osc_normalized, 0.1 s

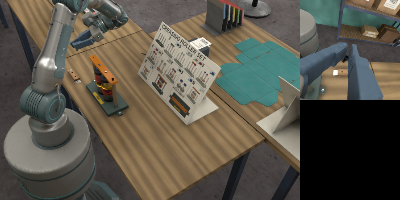R 350 266 214, -83 37 -42, 41 91 0, 8. Base. Camera -264 -873 1111, 49 50 -71, 71 -70 0

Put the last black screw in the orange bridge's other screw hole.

[0.033, -0.145, 0.052, 0.005, 0.002, -0.108, 0.86, 0.000, 0.000, 0.000]
